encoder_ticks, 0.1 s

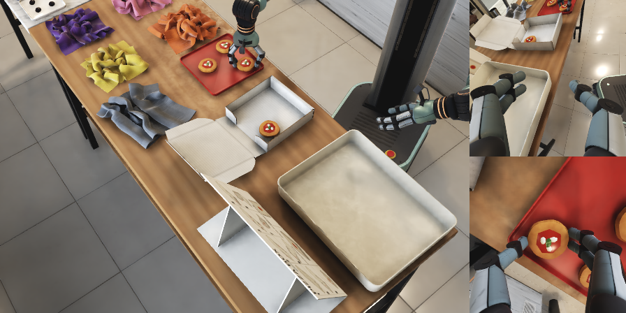R joints 13 36 91 37 -100 66, 483 -435 821, 5 2 -100, 41 -91 0, 62, tips 0 -39 145, 12 39 147, -12 40 146. L joints 24 11 92 64 -97 6, 559 118 955, 15 -79 -60, -96 4 -29, 69, tips 0 44 146, 12 -42 146, -12 -43 147. Torso joints 706. Base. Camera 1581 282 2133, -46 -33 -82, -55 83 -3
2192,2453,3080,2467,906,2801,62,0,-39,145,12,39,147,-12,40,146,2324,2175,3097,2775,942,2120,69,0,44,146,12,-42,146,-12,-43,147,706,0,0,2048

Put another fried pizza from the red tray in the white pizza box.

2192,2454,3081,2469,905,2803,46,0,-33,145,12,35,147,-12,35,146,2324,2175,3098,2775,942,2120,70,0,44,146,12,-43,146,-12,-43,147,706,0,0,2048
